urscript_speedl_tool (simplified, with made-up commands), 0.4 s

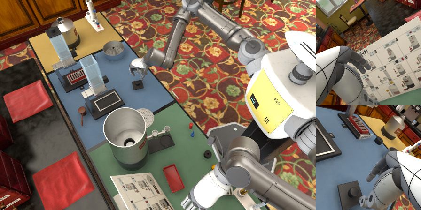R -118 999 819, 0 100 0, -85 0 53, 22, tips 14 24 135, 17 78 135, 7 47 80, -11 44 71. L 122 742 125, 0 100 0, 73 0 69, 72, tips 11 -7 134, 25 -95 135, 7 -95 135, -11 -43 71. Base. Camera 1076, 0 85 53, 100 0 0

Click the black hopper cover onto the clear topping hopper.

right: speedl(in_tool([0.001, 0.001, 0.020, 0.01, -0.01, 0.00]), a=5)
right: rq_move(199)
right: set_thumb([0.000, 0.000, -0.003])
right: set_index([0.000, 0.000, 0.000])
right: set_middle([0.000, 0.000, 0.000])
right: set_ring([0.000, 0.000, 0.000])
left: speedl(in_tool([0.001, 0.000, 0.000, 0.00, 0.00, 0.00]), a=5)
left: rq_move(78)
left: set_thumb([0.000, 0.000, 0.000])
left: set_index([0.000, 0.000, 0.000])
left: set_middle([0.000, 0.000, 0.000])
left: set_ring([0.000, 0.000, 0.000])
set_base([0.000, 0.000, 0.000])
